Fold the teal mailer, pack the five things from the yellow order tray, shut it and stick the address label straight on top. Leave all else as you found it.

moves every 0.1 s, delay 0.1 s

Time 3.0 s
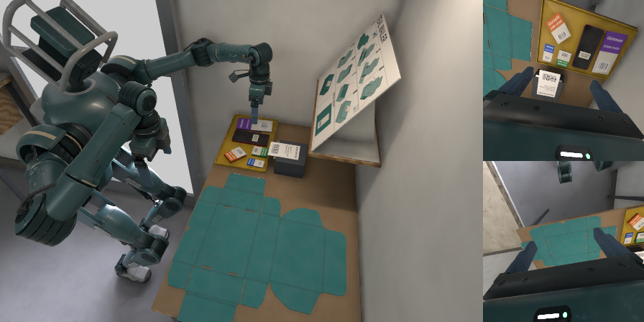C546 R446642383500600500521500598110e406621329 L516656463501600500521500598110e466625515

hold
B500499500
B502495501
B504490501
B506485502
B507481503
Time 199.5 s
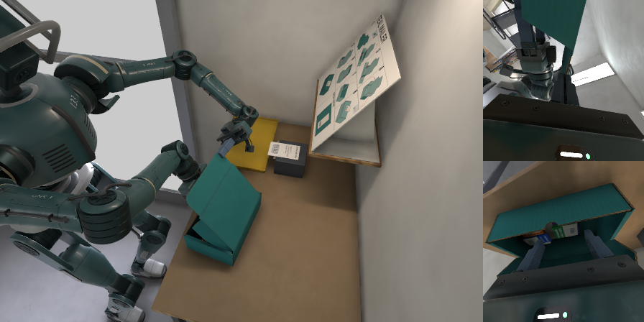C546 R481692385547586480539500592078e437618329 L485651404459497409567432472002e450626494

R511518497
R508516497
R506514497
R504512499
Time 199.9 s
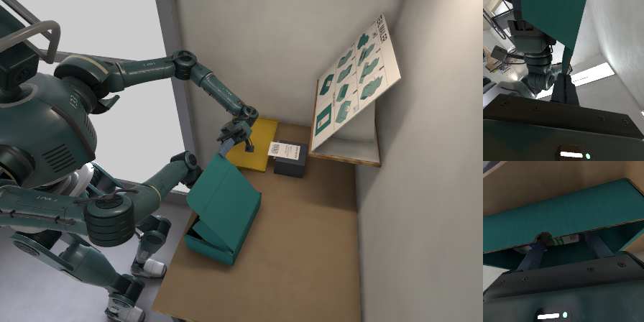C546 R485699384547586480539500592078e437622330 L485651404459497409567432472002e450626494

R502513499
R501507500
hold
hold
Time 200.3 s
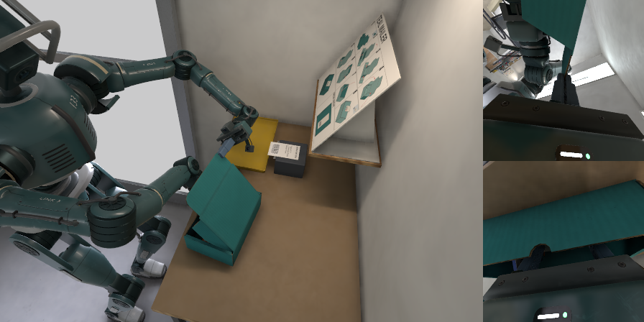C546 R487703384547586480539500592078e437624330 L485651404459497409567432472002e450626494

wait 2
R500504500
R500505500
R501505503
R502505506
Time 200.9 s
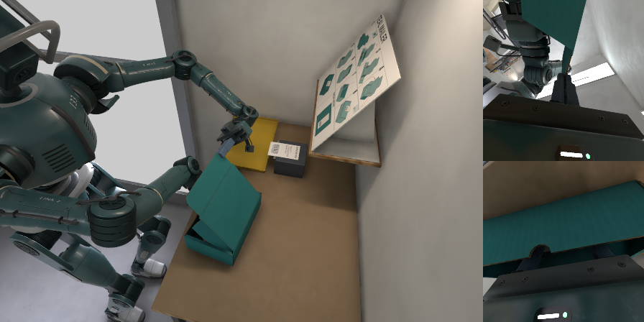C546 R487703384547586479539501592078e437624331 L485651404459497409567432472002e450626494

R503505508
R503505509
R503505509
R503505510
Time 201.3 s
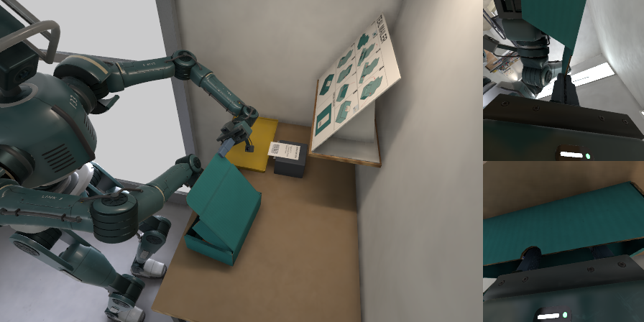C546 R488703386547585478539501592079e437625334 L485651404459497409567432472002e450626494

R502505510
R502505509
R501505506
hold
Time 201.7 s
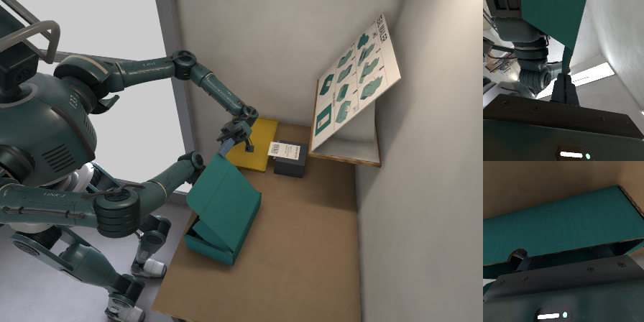C546 R489703389547585478539502592079e438626337 L485651404459497409567432472002e450626494

R500505503
hold
hold
R499499502
R497492502
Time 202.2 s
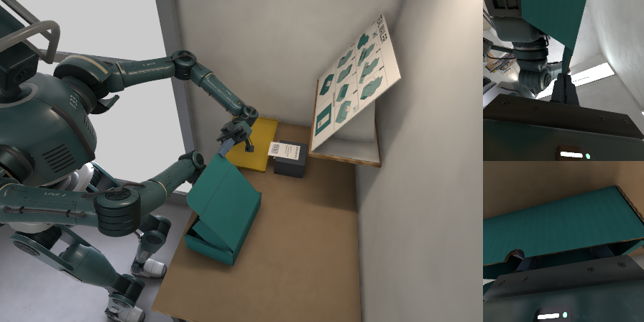C546 R489703389547585478540502592079e438626337 L485651404459497409567432472002e450626494

R494483501
R489476501
R483474501
R479473499500500501500
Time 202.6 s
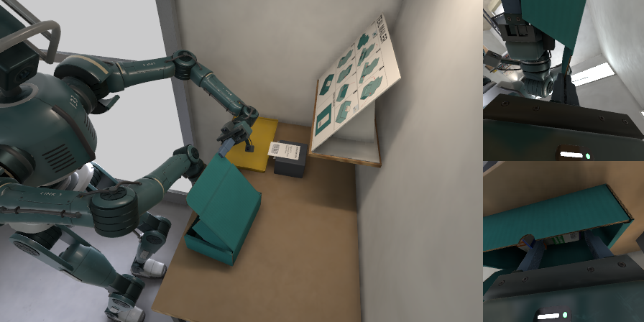C546 R486695390547586480539500592078e438622335 L485651404459497409567432472002e450626494

R478473497501500502500
R477474494501500503500
R474480490503500506500
R471486485504500510500
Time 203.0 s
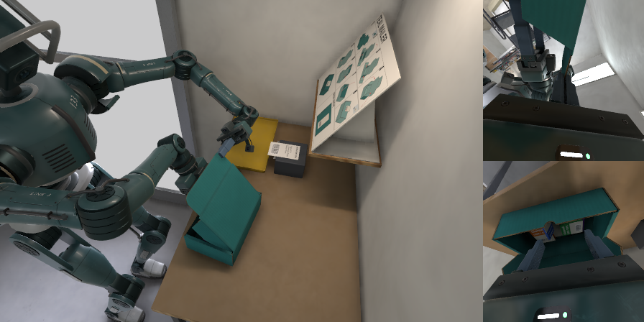C546 R474683387543588482539499592078e436613326 L485651404459497409567432472002e450626494

R470490482505500513500
R470491481506500515500
R470494480507500518500
R473497481507500519500
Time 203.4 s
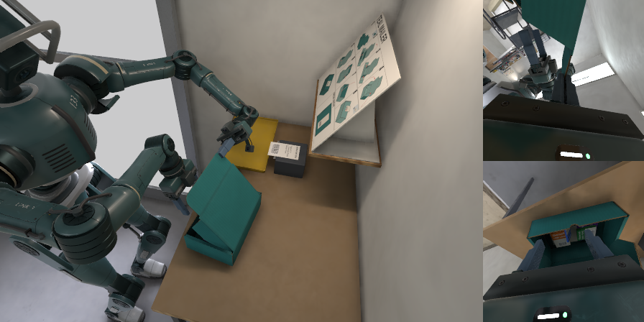C546 R463680381527596489539499592078e434611316 L485651404459497409567432472002e450626494

R483499488505500513500
hold
hold
hold
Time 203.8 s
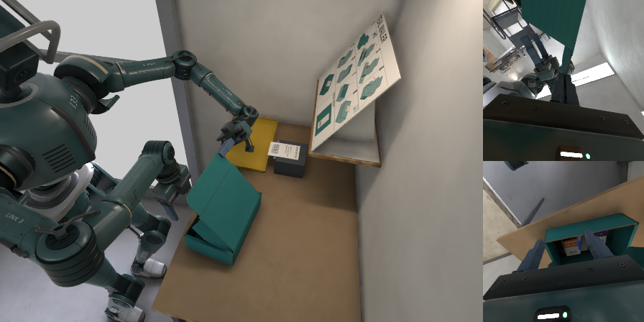C546 R457679377513599495539499592078e430612308 L485651404459497409567432472002e450626494

hold
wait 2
R506502503498500496495 L501500499501500501500
R512503507496500492500 L502499499
R514503509495500489495 L503498499501500502500
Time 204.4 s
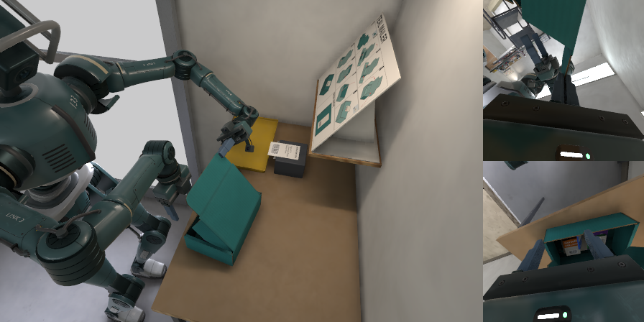C546 R459680377517598493539500592074e431612310 L485651404459498409568432471002e450626494

R515503509495500488495 L504498499
R517506507495500487500 L504498499501499502500
R520509506494500485495 L503498499501499502500
R523514505493500483500 L502499499
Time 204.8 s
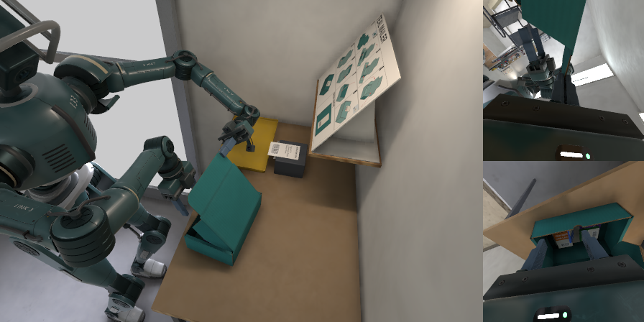C546 R465681380531594487539500592068e434611316 L486650403459498409569434471002e450625493

R524518503493500483495
R520521499495500487500
R516521496497500493495
R513520496499500497500
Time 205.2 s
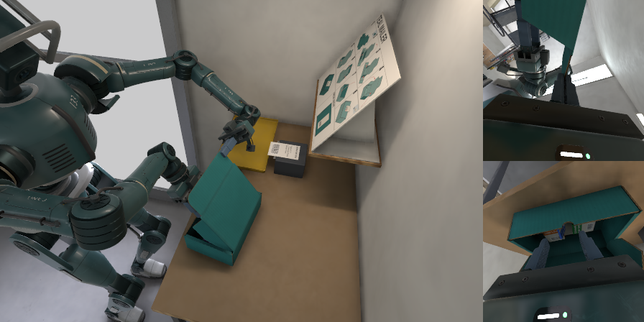C546 R475689381552582478539500592054e436616325 L487650403459497409570435471002e451625493

R511518497499500498495
R509516496
R507513497500500500495
R504508498
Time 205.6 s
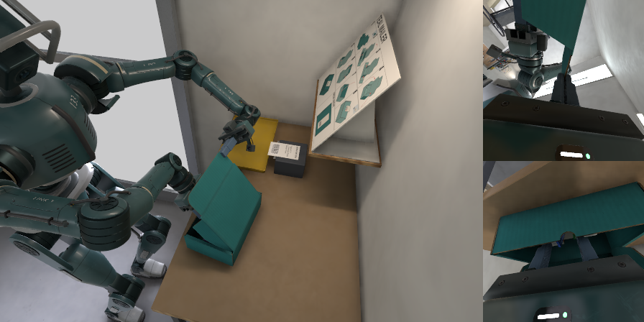C546 R479697380554581477539500592044e436620326 L487650403459497409570435471002e451625493

R501503499
hold
R500500500500500500495
hold
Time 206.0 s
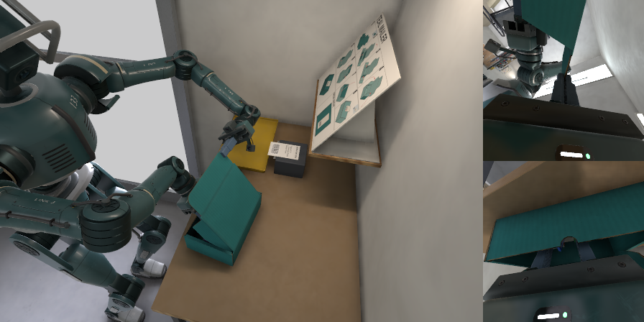C546 R480698379554581477539500592039e436620326 L487650403459497409570435471002e451625493

R500500500500500500495
hold
R500500500500500500495
hold
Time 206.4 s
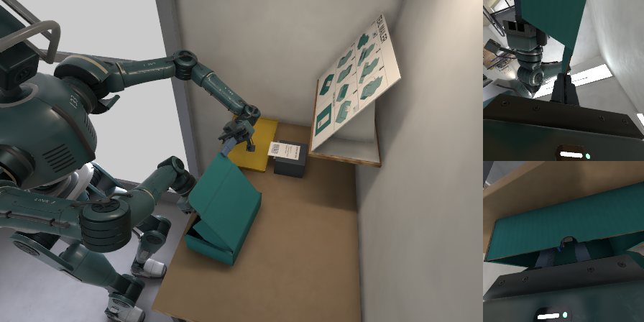C546 R480698379554581477539500592033e436620326 L487650403459497409570435471002e451625493

R500500500500500500495
hold
R500500500500500500495
hold
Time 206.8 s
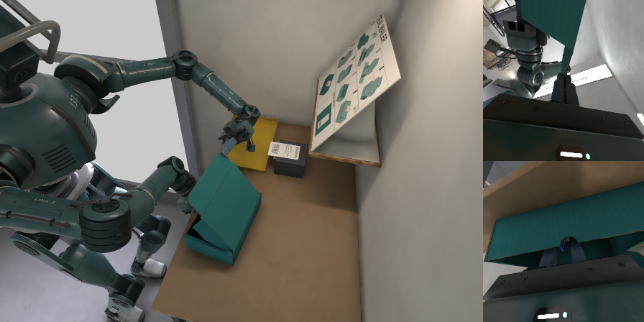C546 R480698379554581477539500592019e436620326 L487650403459497409570435471002e451625493

R500500500500500500495
hold
R500500500500500500496
hold
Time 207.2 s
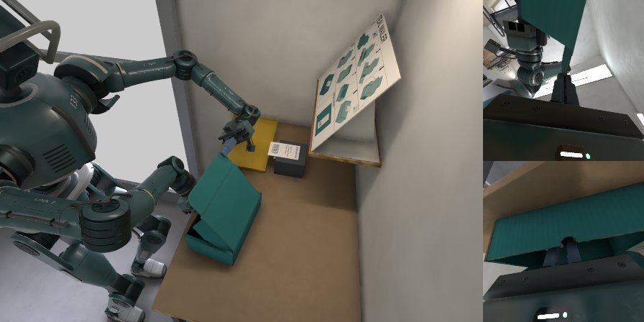C546 R480698379554581477539500592013e436620326 L487650403459497409570435471002e451625493

R500500500500500500497
hold
hold
hold
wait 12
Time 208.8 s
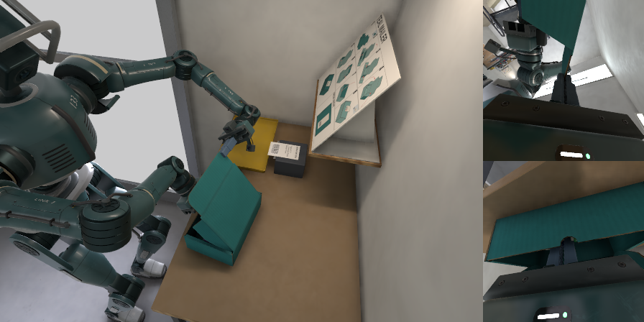C546 R480698379554581477539500592005e436620326 L487650403459497409570435471002e451625493

R502496500
R504492500
R510493498
R515498496
R518500496
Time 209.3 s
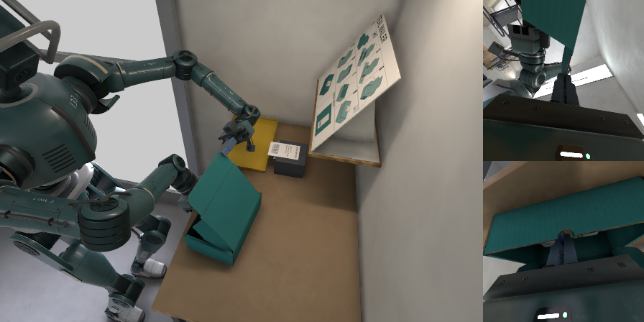C546 R482696379554581477539501592005e436619326 L487650403459497409570435471002e451625493

R517500496
R513502497
R509504498
hold
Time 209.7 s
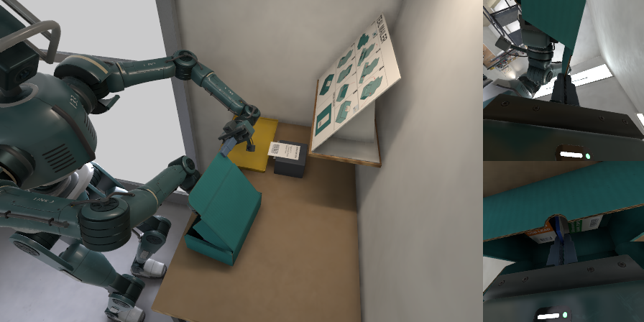C546 R489696377554581477539501592005e437620326 L487650403459498409570435471002e451625493

R501502500
R500501500
hold
R500500500500500500514
R500500500500500500511
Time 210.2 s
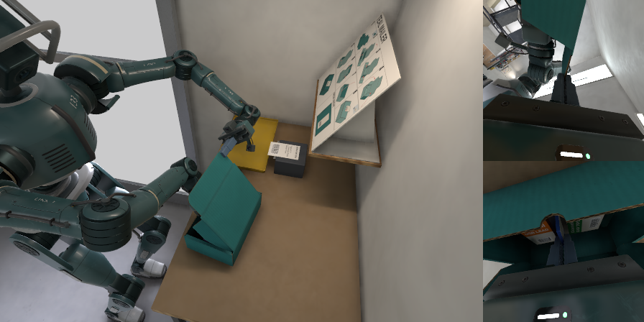C546 R489697377554581477539500592005e437620326 L487650403459498409570435471002e451625493

hold
hold
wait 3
R499500497
R498500494500500500510
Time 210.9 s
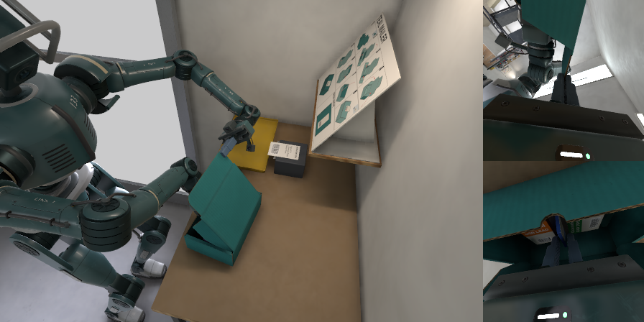C546 R489697377554581477539500592016e437620326 L487650403459498409570435471002e451625493

R497500493
R497500494500500500523
R497500495
R498499495500500500519
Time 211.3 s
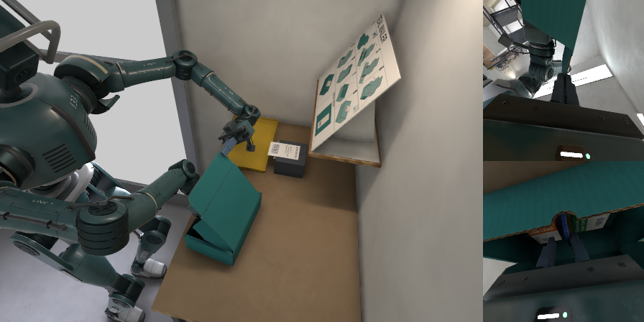C546 R488697375554581477539500592039e436619323 L487650403459498409570435471002e451625493

R496496496
R494494498500500500518
R493492500501501500500
R493492500501503499519
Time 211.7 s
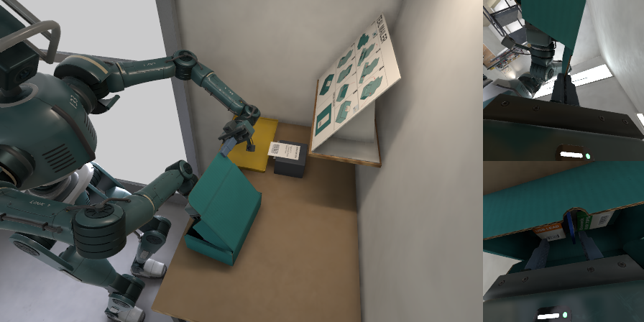C546 R486695373554581477539500592067e435618321 L487650403459498409570435471002e451625493

R495495498502508498500
R497499497504513497519
R498502496505516497500
R498502496506516496518
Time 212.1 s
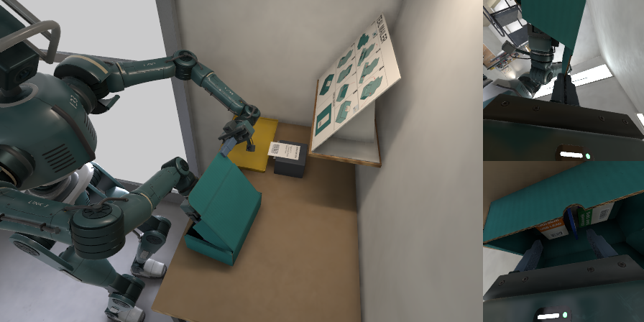C546 R484693373553580473551495586095e436619322 L487650403459498409570435471002e451625493

R498502496505516496500
R498502496505515497500
R499502498503509498500
hold
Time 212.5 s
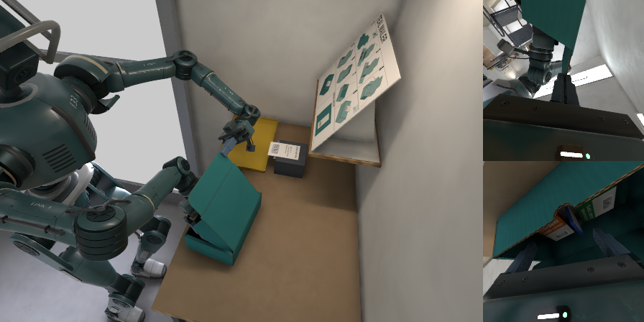C546 R483694371550580468568486571109e436621322 L487650403459498409570435471002e451625493

hold
R500500500500500500500
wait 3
R504506496
R508511493
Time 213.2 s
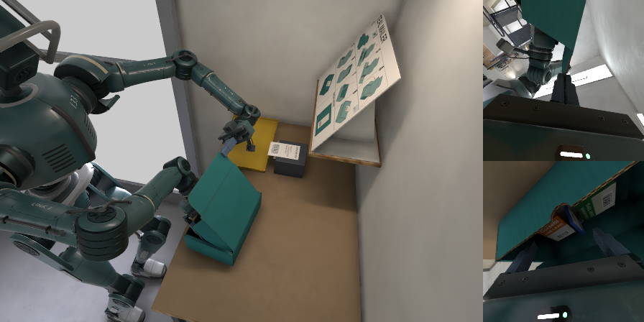C546 R484695370551580467569485571109e436622322 L487650403459498409570435471002e451625493

R509513493
R509511495
R508510496
R507509496
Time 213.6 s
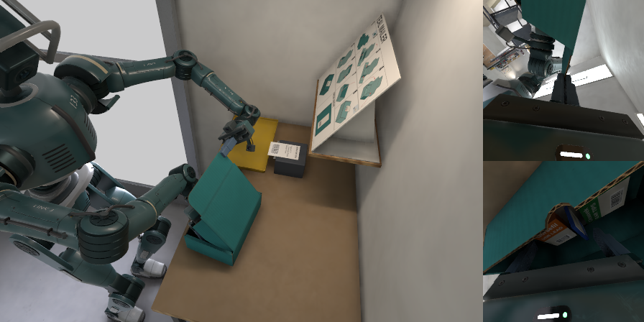C546 R487699368551580467569485571109e435624322 L487650403459498409570435471002e451625493

R505509497
R503508499
R502505500
hold
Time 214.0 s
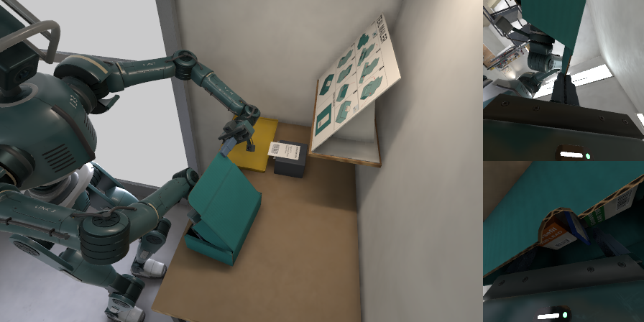C546 R489702367550580466569486571109e435626323 L487650403459498409570435471002e451625493

hold
hold
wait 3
R502504502
R503504504
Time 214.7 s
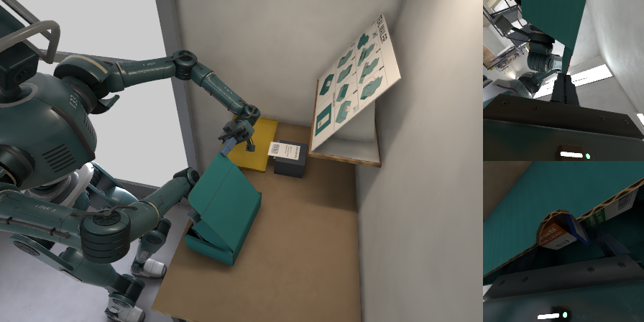C546 R489702367550580466569487571109e436626323 L487650403459498409570435471002e451625493

R504503506
R503503506
R502503506
R502503507
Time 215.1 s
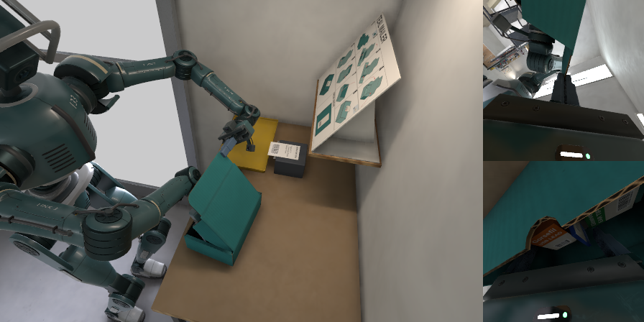C546 R490702368550580466569487571109e436626325 L487650403459498409570435471002e451625493

hold
R501504502
hold
hold
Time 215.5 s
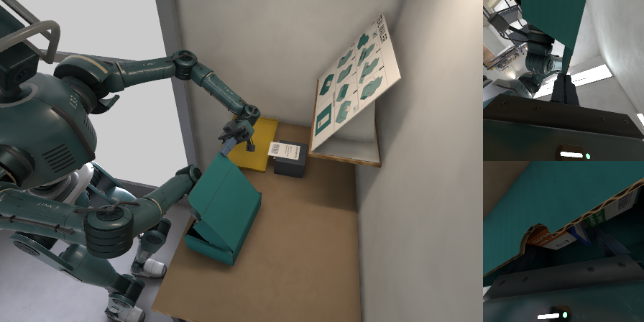C546 R490702370550579466569487571109e436626326 L487650403459498409570435471002e451625493

R499499502
R497494503
R494490504
R490489504
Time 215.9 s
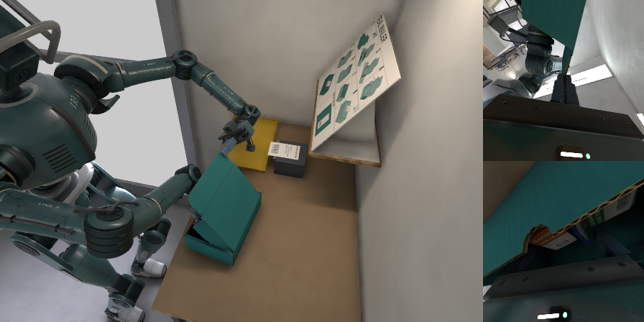C546 R489701371550580467569486571109e436625325 L487650403459498409570435471002e451625493

R488490505
R488491505500500500489
R492494504
hold
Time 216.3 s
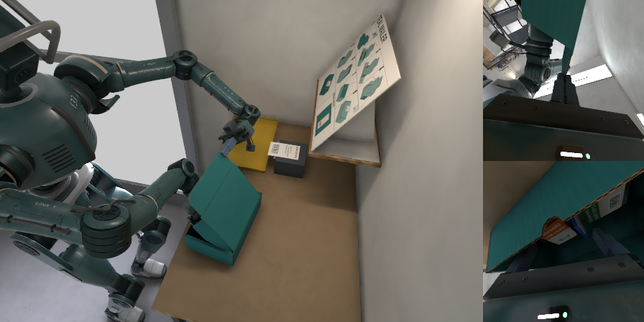C546 R485697373551580467569485571103e436623325 L487650403459498409570435471002e451625493

hold
R500500500500500500488
hold
hold
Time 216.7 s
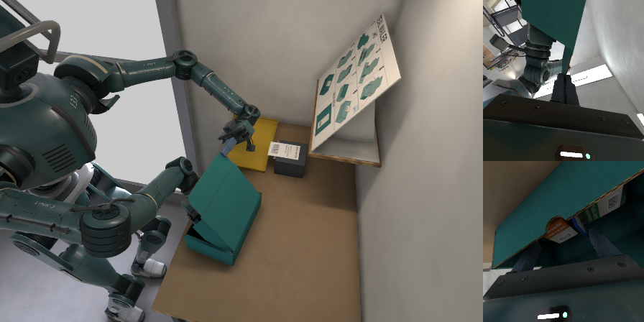C546 R484696373551580467569485571086e436623325 L487650403459498409570435471002e451625493

hold
R500501500500500500488
hold
hold
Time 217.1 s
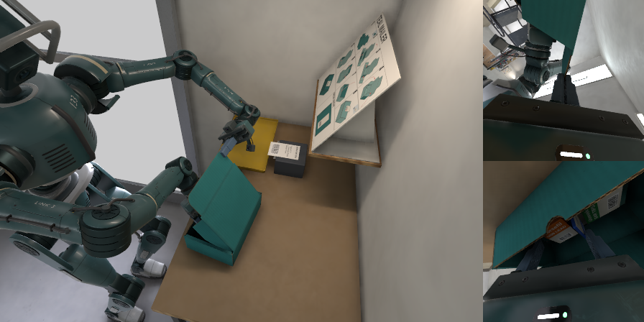C546 R484696373551580467569485571074e436623325 L487650403459498409570435471002e451625493

R500500499
R500500499500500500488
hold
hold
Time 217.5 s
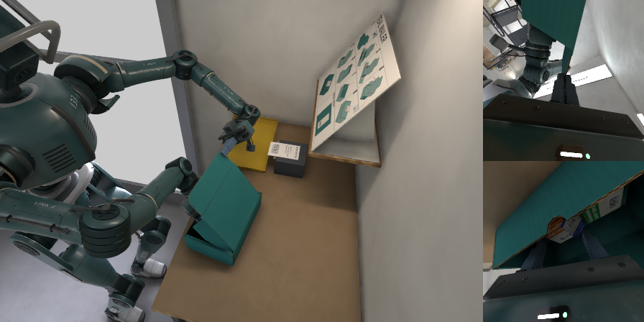C546 R484696373551580467569485571065e436623324 L487650403459498409570435471002e451625493

hold
R499499500
R495491502
R489483503500500500504
R485478505
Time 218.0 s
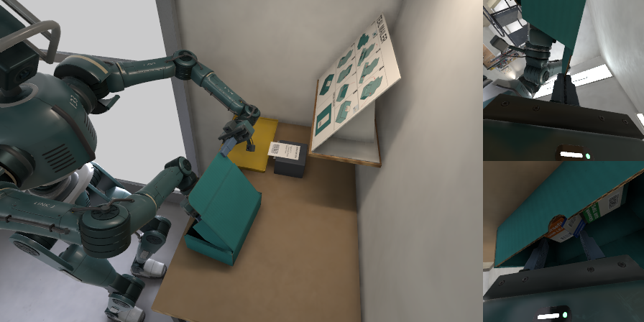C546 R483694373551580467569485571062e436621324 L487650403459498409570435471002e451625493

R483477505500500501500
R481478505500498503500
R479480505501494505508
R478486504501487510500
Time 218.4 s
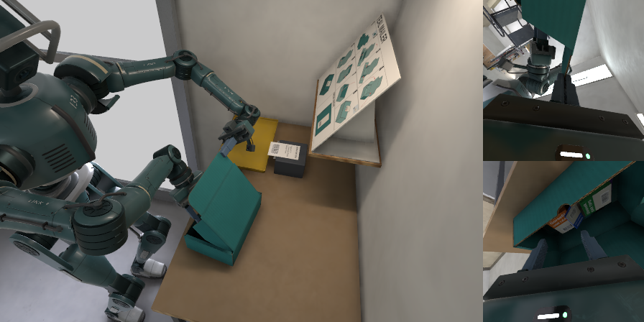C546 R475684375550581469567487573070e435615322 L487650403459498409570435471002e451625493

R477492501501481516506
R476495500502478519500
R476495500503479520510
R475495499506486522500
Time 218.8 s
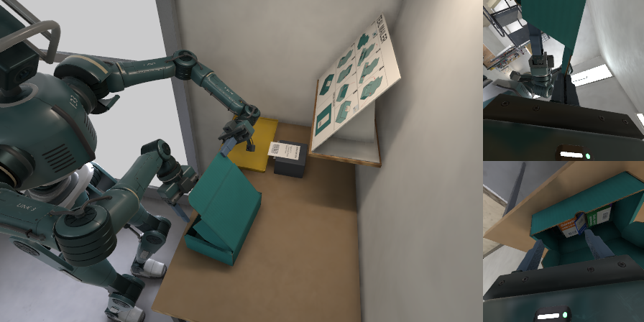C546 R466681376539590481550496586080e433612315 L487650403459498409570435471002e451625493

R477496498509494523500
R486498499507499516500
R495500499503500507500
hold
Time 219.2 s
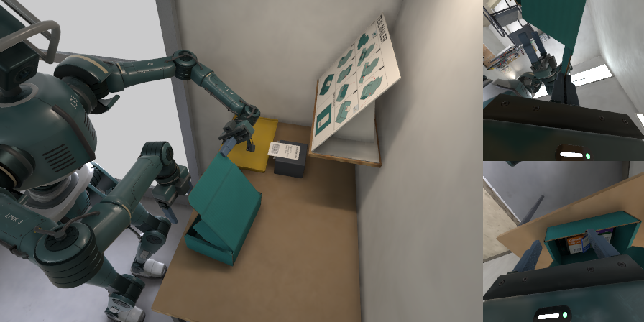C546 R457679376514599495539500592090e430613307 L487650403459498409570435471002e451625493

hold
hold
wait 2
R486496503501507499475
R472492506501515497500
